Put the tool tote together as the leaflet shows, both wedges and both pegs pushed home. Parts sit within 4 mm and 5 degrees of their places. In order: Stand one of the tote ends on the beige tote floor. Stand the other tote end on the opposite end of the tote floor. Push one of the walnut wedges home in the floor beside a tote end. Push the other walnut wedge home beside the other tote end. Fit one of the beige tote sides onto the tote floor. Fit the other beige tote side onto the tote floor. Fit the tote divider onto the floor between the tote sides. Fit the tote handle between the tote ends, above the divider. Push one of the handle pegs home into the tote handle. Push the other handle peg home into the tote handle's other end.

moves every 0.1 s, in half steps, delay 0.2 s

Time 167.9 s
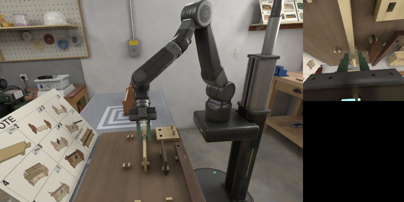C522 R487595376503579439600500505026e547481434

R503502502
hold
R503498502500500500474
hold
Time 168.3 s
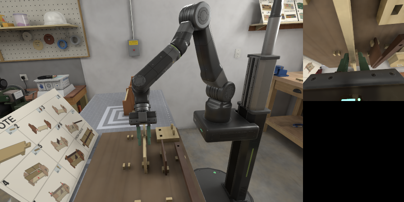C522 R487597375503579439600500505026e545482434

R502498501
hold
hold
hold
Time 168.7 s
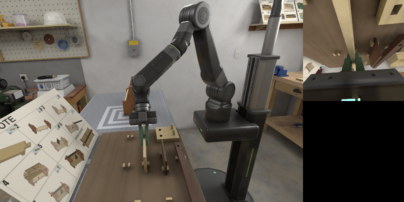C522 R487597375503579439600500505009e546482434

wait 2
R501478503
R501452503
R504420505500498500500
R503404509500494500500
R505420522502480501500
